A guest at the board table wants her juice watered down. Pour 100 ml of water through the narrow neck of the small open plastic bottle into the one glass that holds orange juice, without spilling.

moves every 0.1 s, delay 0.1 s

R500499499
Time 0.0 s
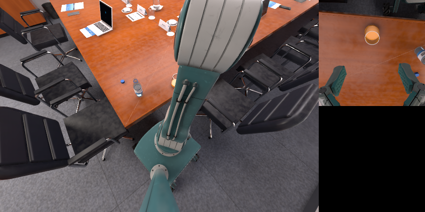C563 R549583377501600500427500431070

R495504499500501500500
R487513498500502499500
R479522497501502496500
R473528496503501494500
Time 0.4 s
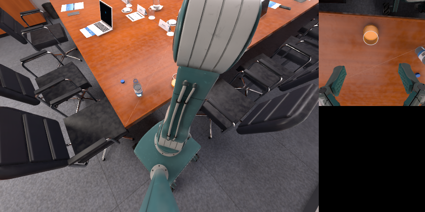C563 R547586377501600500426501432070

R470531496507499492500
R468534495510496490500
R468533495512494490500
R470530497513492491500
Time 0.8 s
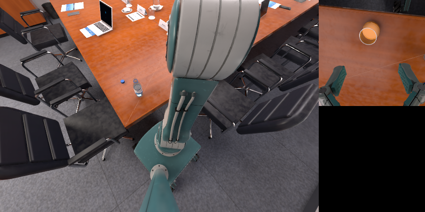C563 R532602376515598511430518431070

R474526497514490493500
R475525497514489496500
R477523498514488498500
R478522498514487500500
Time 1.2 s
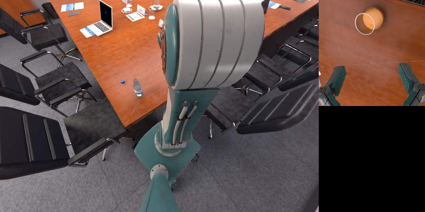C563 R521615375521592533443539428070

R478520498513487502500
R478520498511486504500
R479519498510486506500
R480519498509486508500
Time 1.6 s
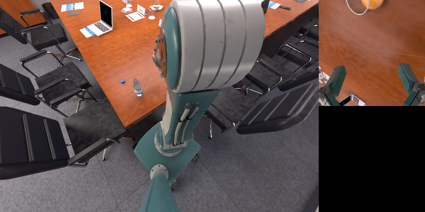C563 R512623375511586550455549426070

R482517499507487509500
R483516498505488511500
R484515498503488512500
R484514498501488513500
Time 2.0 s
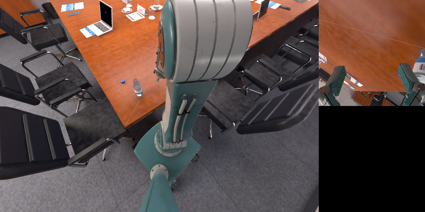C563 R503631374487579560463552423070

R485514498500488514500
R486513498499489514500
R487511498497489515500
R487510498496489515500
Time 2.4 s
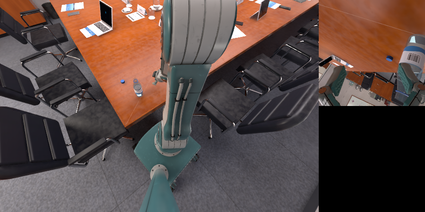C563 R496638373461574554467544416070

R489509498496489514500
R489509498495489514500
R490508498494489514500
R490507498494489514500
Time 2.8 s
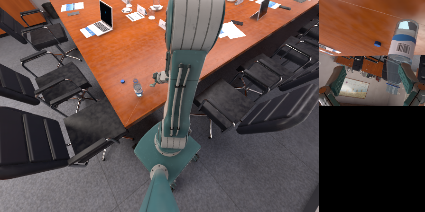C563 R490642372438567541474531409070

R491506498494489514500
R491506498493489513500
R492505498493488512500
R492505497493488511500
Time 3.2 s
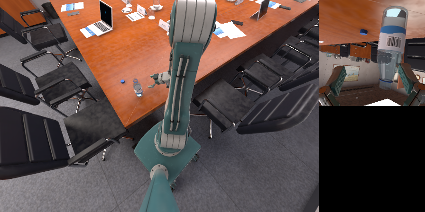C563 R486646371420556523485518403070

R493505497493488511500
R493505497493487511500
R493504497494487509500
R494503497495488508500
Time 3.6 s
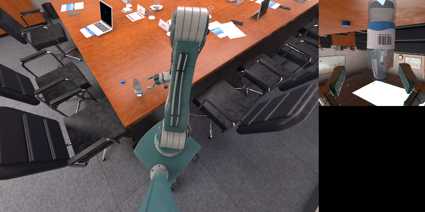C563 R483648370410544502501506400070

R495502498495489507500
R497501498496491505500
R498500499497493503500
R499500499
